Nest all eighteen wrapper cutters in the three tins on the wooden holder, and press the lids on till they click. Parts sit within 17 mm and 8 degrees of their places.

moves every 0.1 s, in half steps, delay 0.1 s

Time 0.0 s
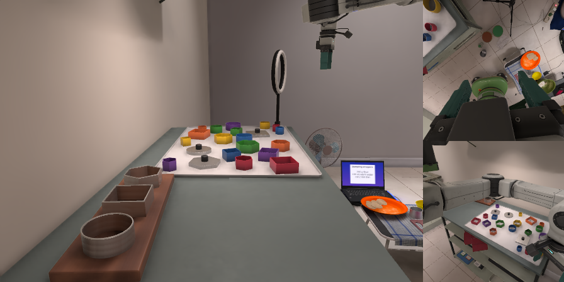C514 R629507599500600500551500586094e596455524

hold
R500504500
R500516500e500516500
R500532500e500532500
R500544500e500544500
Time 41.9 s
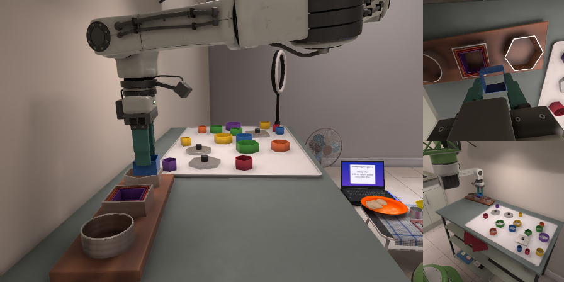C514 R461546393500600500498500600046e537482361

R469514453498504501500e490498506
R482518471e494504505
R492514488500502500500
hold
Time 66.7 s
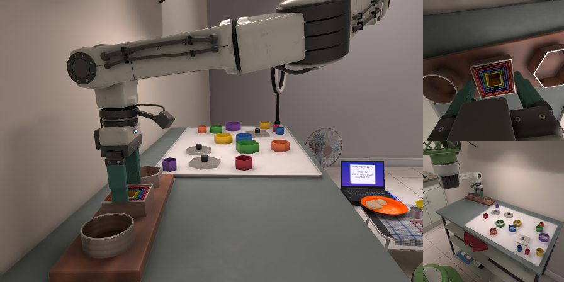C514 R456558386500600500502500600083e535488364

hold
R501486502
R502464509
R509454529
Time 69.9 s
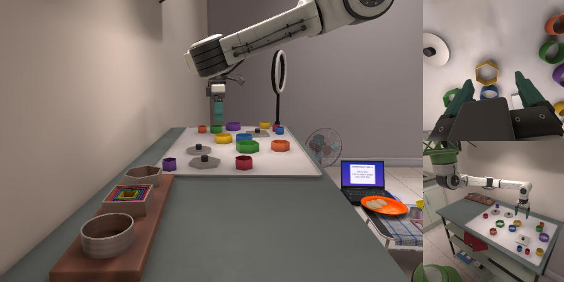C514 R507550538500600500502500600083e500494456

R534500606e526490605
R534500606e533488604
R534500606e540486603
R534500606e547484602
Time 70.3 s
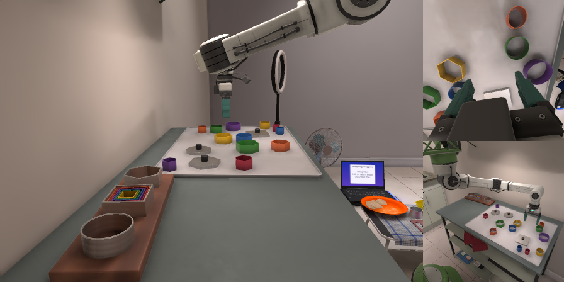C514 R514550561500600500502500600083e507491479

R534504606e557484604
R531516595e562488595
R525532577
R515542553
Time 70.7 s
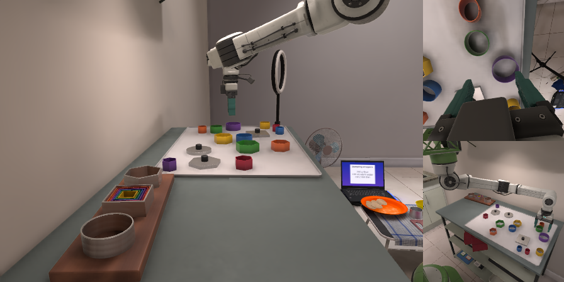C514 R521554581500600499502501600083e520489499

R507542529
R501530510
R498514501
R500502500
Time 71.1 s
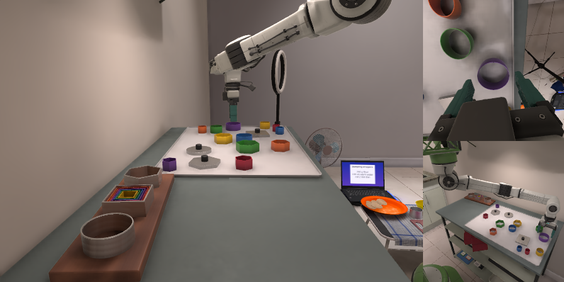C514 R522560585500600500502500600083e525491503

hold
hold
R499512498
R499524498
R500526500
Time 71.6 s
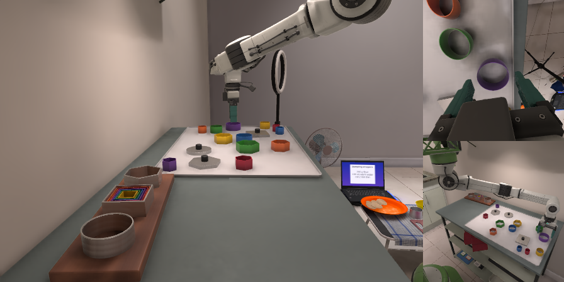C514 R522562584500600500502500600083e526492503

R500516500
R500508500
hold
hold
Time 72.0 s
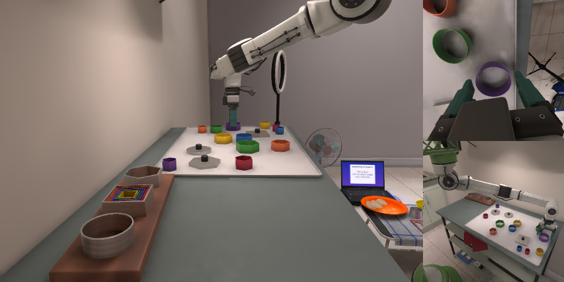C514 R522565585500600500502500600083e526493503

hold
R502500499500500500483
hold
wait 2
R500498500
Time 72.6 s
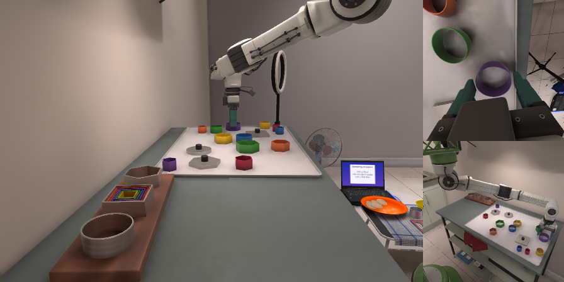C514 R522565584500600500502500600070e526493503

hold
R500484500
R500460500
R496436493500500500497
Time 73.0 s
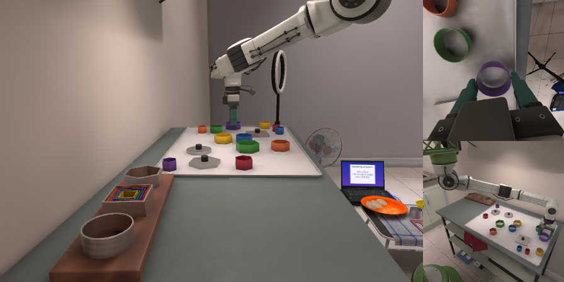C514 R522562584500600500502500600068e525492502

R494420481e463466476
R487426455e446472454
R478450421e434494422
R470476396e431510401
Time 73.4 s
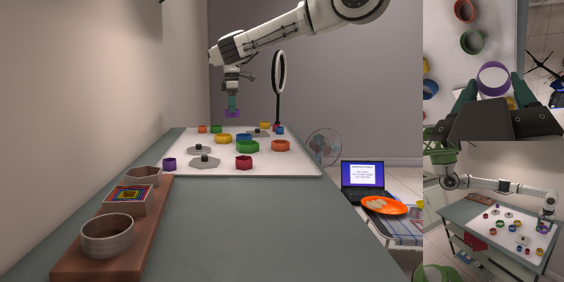C514 R519547575500600501502499600067e514487492

R469490389e439516391
R469500386e450520392
R469502386e459520390
R469500386e466514392
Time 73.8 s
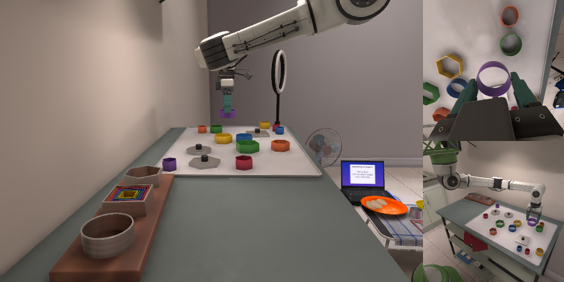C514 R512546551500600501502499600067e503491469

R469502386
R468500387
R468500387
R468500387e494504388
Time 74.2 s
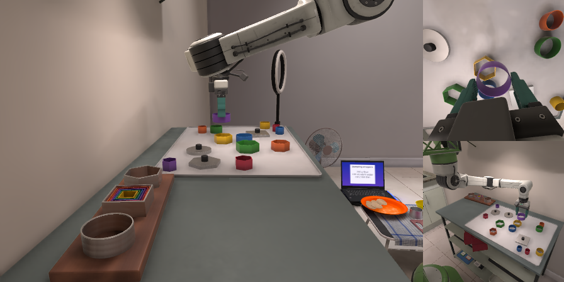C514 R506546528500600501502499600067e499494445

R468502387e500500388
R468500387e508500391
R469500389e516500390
R469498389e522498392
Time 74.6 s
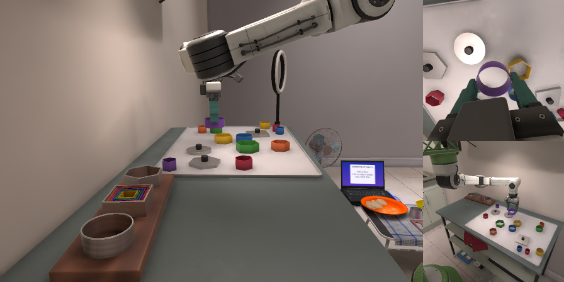C514 R499546504500600501502499600067e500494421

R469500389e528496396
R468498387e535494397
R468500387e540492401
R469500389e546492407
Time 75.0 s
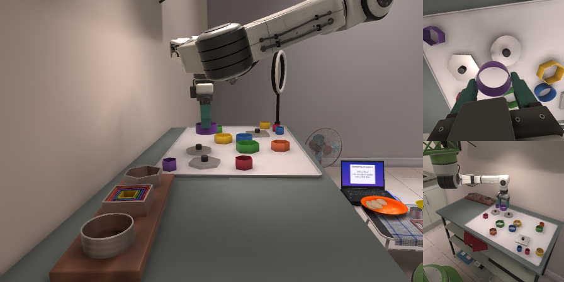C514 R492546480500600500502500600067e508493398

R467498390e548488412
R469498389e551486418
R469500389e553486424
R469500389e556488430
